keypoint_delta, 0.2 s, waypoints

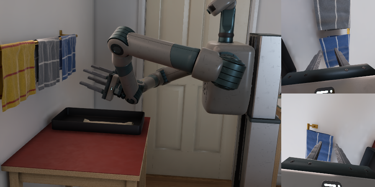R -252 285 1677, -95 -28 10, -28 96 3, 55. L -267 284 1528, -94 -29 16, 29 -96 -5, 55. Base. Camera 539, 1 23 97, 100 -3 0

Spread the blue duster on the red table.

R485504500504494500499492500 L487506501503494497499492497 B500500500
